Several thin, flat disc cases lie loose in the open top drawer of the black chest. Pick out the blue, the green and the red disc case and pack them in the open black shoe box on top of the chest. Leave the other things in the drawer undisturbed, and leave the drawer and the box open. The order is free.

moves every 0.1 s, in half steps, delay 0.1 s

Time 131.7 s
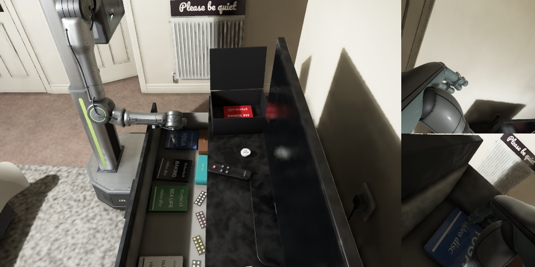C544 R460778532506600499496502600099t517501648i525610652m504627646r485625644l467619624e378718504 L534544617500545411400503502114t518513647i525376648m505375649r485375645l467377622e488601683

R512376474498530466500i500509498
R509410482500524474500i500509498
R505448491t500496500i500506498
R502480496502506493500i500504499l499504498
R500496497i500504499
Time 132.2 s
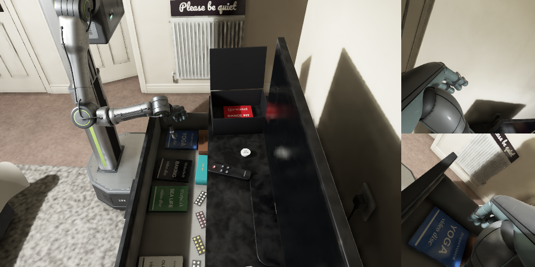C544 R462759528522597495512503599110t518491648i525617650m505620649r485622644l468616626e369715496 L533544617500545411400503502114t518513647i525376648m505375649r485375645l467377622e488601683

Ri500503499
hold
R497502497t500499500i500501500m500501500 L493500495
R500510497498500504500t500496499i500504499m500505500r500504500l499505497
R505522496495498509500t500493497i500507497m500508498r500507498l499510494
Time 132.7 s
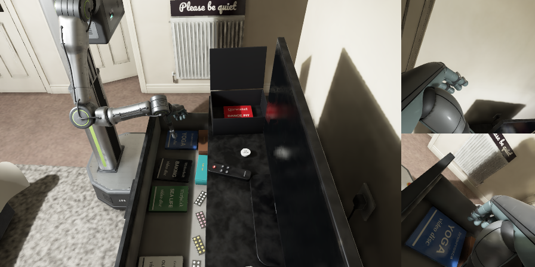C544 R462759528523597495512502599112t518491648i525621649m505620649r485622644l467618625e368715495 L534544617500545411400503502114t518513647i525376648m505375649r485375645l467377622e488601683

R509538498491496518500t500489495i500510495m500510496r500510496l500509495
R513550500489494522500t500488494i500512494m500510494r500510494l499512492
R513562500486494524500t500489493i500514492m500510493r500509494l500508494
R513570500486494524500t497494496i501512493m500507495r500507495l500507494
R511578501488494523500t498497497i501508494l500506496
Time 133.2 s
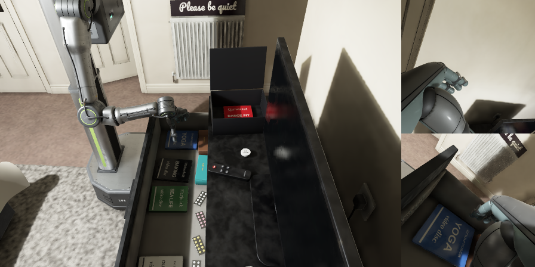C544 R464767528510599489509510599114t518475640i525635643m504637642r485637637l467632616e379718502 L533544617500545411400503502114t518513647i525376648m505375649r485375645l467377622e488601683

R508582501490496519500t501499499i500502497r500502499 L496500495
R507584499491496515500t502499499
R504584499
R500576497
R499560498
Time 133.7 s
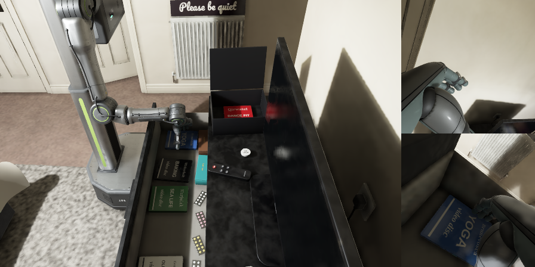C544 R465781528499599483505517598114t518473638i525638639m504639640r485640636l467636612e386719509 L533544617500545411400503502114t518513647i525376648m505375649r485375645l467377622e488601683

R497544497
R496530495
R494520489
R491516479m500501500
R486514470
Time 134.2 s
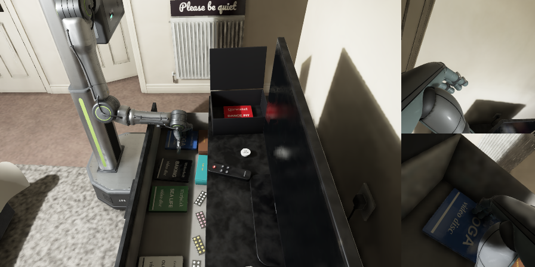C544 R465789528500599484505516599114t518473638i525639639m504639639r485640636l467636612e387719510 L533544617500545411400503502114t518513647i525376648m505375649r485375645l467377622e488601683

R482512466
R481510464m501496503
R480510462m502494504
R483506467m502492504
R486502473m502490504
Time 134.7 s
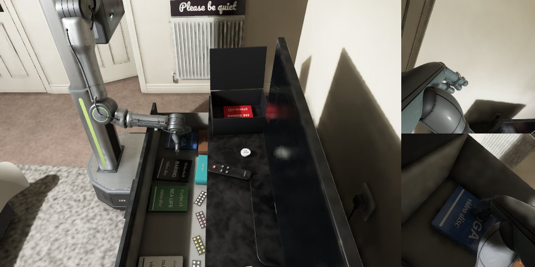C544 R463789523500599485505515599114t518472638i525639639m504646638r485640636l467636612e385719506 L533544617500545411400503502114t518513647i525376648m505375649r485375645l467377622e488601683

R490496485m502489504
R494488499500500503500m501491503
R499486521508500501500m500494502
R503488544517500499500m499500500
R506496557523500499500m499504498
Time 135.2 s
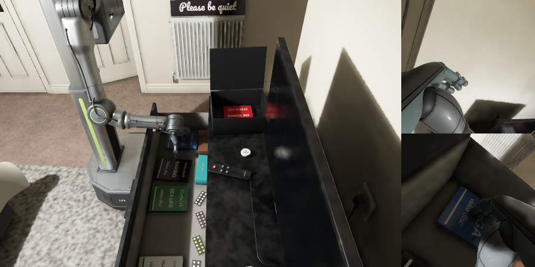C544 R462787522499599487505513599114t518473638i525639639m506634642r485640636l467636612e384718505 L533544617500545411400503502114t518513647i525376648m505375649r485375645l467377622e488601683

R506506557523500499500m499505498
R506508545520500499500
hold
hold
R498504501
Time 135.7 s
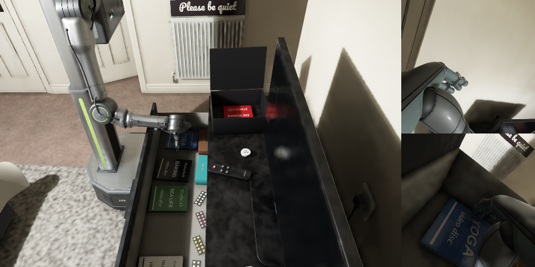C544 R463788532500600499505501600114t518473638i525639639m505639640r485640636l467636612e385719507 L533544617500545411400503502114t518513647i525376648m505375649r485375645l467377622e488601683

hold
hold
R499500498i500501500m500501500r500501499l500501499
R499480498t500495498i500504497m500504497r500504497l500504497
R499456498t500492496i500508494m500508494r500508494l499507494
R499432498t500490491i500510491m500510491r500508493l498508491
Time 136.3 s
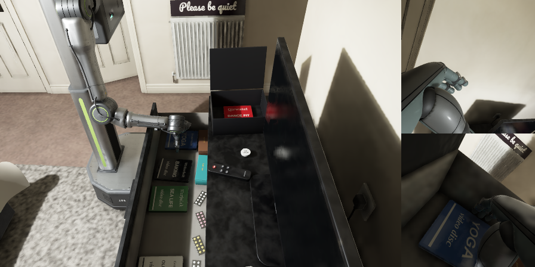C544 R463786532500600500505500600114t518469637i525641637m505642638r485642633l466640610e385719507 L533544617500545411400503502114t518513647i525376648m505375649r485375645l467377622e488601683

R499416498t500490490i500511490m500510491r500507493l498506493
R497408497t500493492i500508492m500508492r500507493
R497404490498498501500i500504496r500506494l499504495
R493400467494498502500l499504495
R490398441488498502500
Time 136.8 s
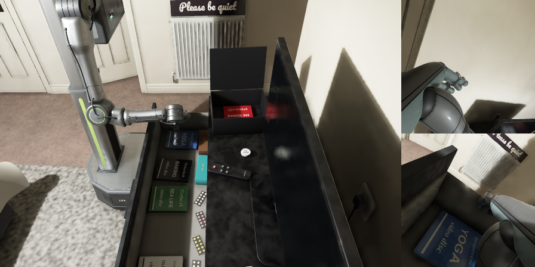C544 R463770532500600500505500600114t518457626i525654625m504654626r485654623l465645604e383717502 L533544617500545411400503502114t518513647i525376648m505375649r485375645l467377622e488601683

R485410409481498502500l499504495
R480434387477498503500l499503496
R478474373475498505500
R480516372477500506500
R485566396483500504500
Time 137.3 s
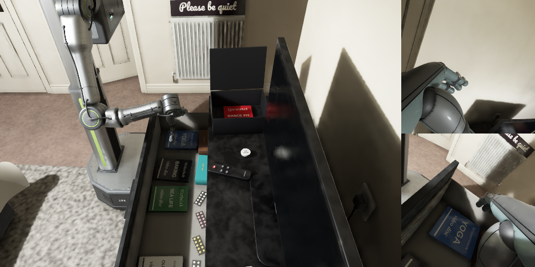C544 R460754513499599486503514599114t518457625i525654625m504655626r485655621l464648600e382708483 L533544617500545411400503502114t518513647i525376648m505375649r485375645l467377622e488601683

R490604428487500503500
R495630463
R497636484
R499620496
R497594500
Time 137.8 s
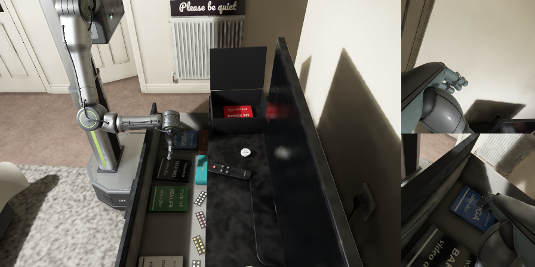C544 R459772501496598480504520598114t518457625i525654625m504655626r485655621l464648600e382710486 L533544617500545411400503502114t518513647i525376648m505375649r485375645l467377622e488601683

R497560500
hold
hold
hold
hold
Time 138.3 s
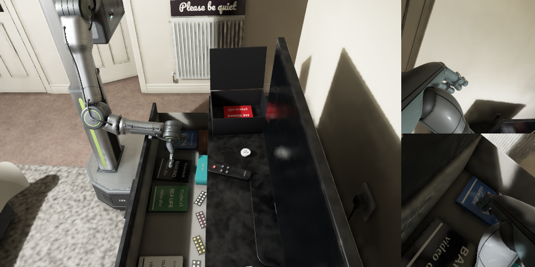C544 R459784501497598479503521598114t518457625i525654625m504655626r485655621l464648600e383712491 L533544617500545411400503502114t518513647i525376648m505375649r485375645l467377622e488601683

R499504498
Ri504497504m501498504r496498504l494501498
Ri506502500
Rm501498504r497498504l494501498
Ri502505497m500498504r499498503l494501498
Ri500504498m500498504r500498503
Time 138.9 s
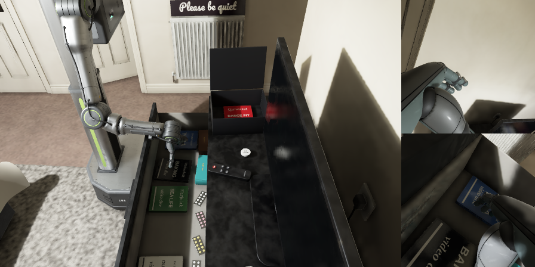C544 R459784501497598479503521598114t518457625i531656626m506653630r481653626l458647602e383712491 L533544617500545411400503502114t518513647i525376648m505375649r485375645l467377622e488601683

Ri500503498m500497504r500499502l497502498
Ri500503498m500497504r500501500
Ri500503498m500499502r500502500l499502497
Rm500501501r500502499
Ri500502499m500502500r500502499l500499500
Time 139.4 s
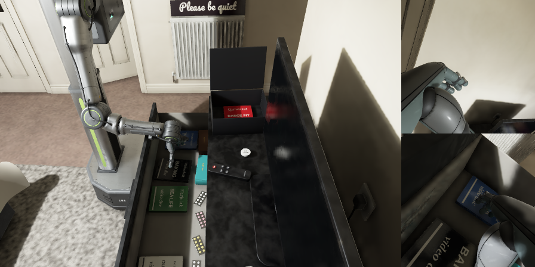C544 R459784501497598479503521598114t518457625i531661622m505650636r481654628l454648599e383712491 L533544617500545411400503502114t518513647i525376648m505375649r485375645l467377622e488601683

Ri500502499m500502500r500503499l501499501
Ri500502499m500503500l501499502
Ri500503498r499502499
Ri501503498m500503500r499503499l500499501
Ri501503497m500503499l499502497
Ri501503497m500497503r501498503l499502498
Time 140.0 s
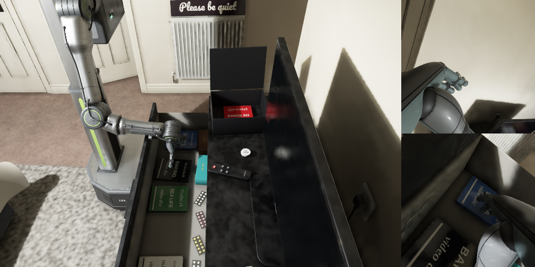C544 R459784501497598479503521598114t518457625i532667619m505656636r480659626l454647600e383712491 L533544617500545411400503502114t518513647i525376648m505375649r485375645l467377622e488601683

Ri500503497m500503499r500503498l500499501
Rr500504497l500499500
Ri500501499m500505498r499505496l499502497
Ri500501499m500503499r500503498l499502497
Rm500503499r500502498l499502497
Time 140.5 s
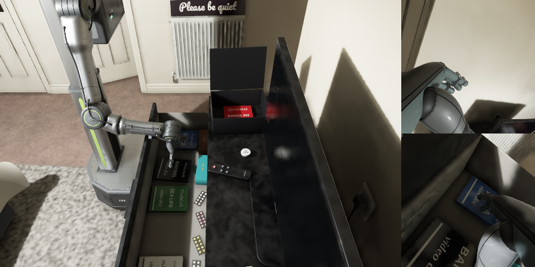C544 R459784501497598479503521598114t518457625i532670615m505660635r480664623l454646602e383712491 L533544617500545411400503502114t518513647i525376648m505375649r485375645l467377622e488601683

Rm500503499r500502498
Rm500503499r500502499l500502497
Rm500503499r500501500
Rm500503499r500501500
Rm500503499r500502498l499502498
Rm500503499r500503498
Rm500503498r500502498
Rm500503498r499502498l499502497
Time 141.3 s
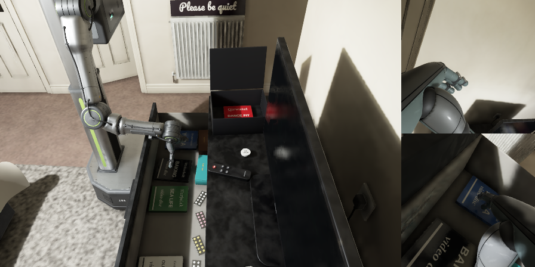C544 R459784501497598479503521598114t518457625i532671615m505668632r480669619l455647601e383712491 L533544617500545411400503502114t518513647i525376648m505375649r485375645l467377622e488601683

Rm500503498r499503498
R499506498r500502499
R500522500m500502499r500501499l500499501
R501540502m500502499r500502497
R500546503m500502499r500501498
